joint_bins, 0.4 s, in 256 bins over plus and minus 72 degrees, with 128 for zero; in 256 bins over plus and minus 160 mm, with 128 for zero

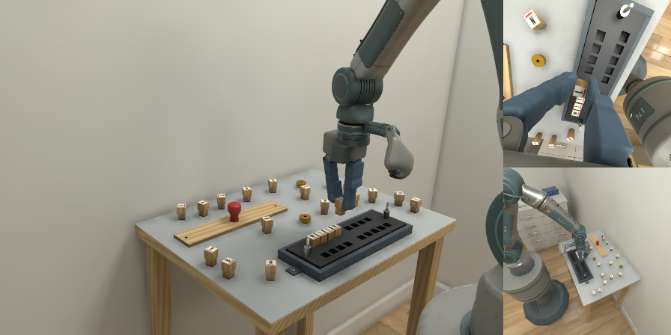R joints 25 20 121 0 40 -109, 430 -186 86, -2 1 -100, -99 12 2, 19. Torso joints 109. Camera -35 643 494, 63 -70 -34, -74 -67 2

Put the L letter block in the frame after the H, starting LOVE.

131 132 130 127 123 126 0 128
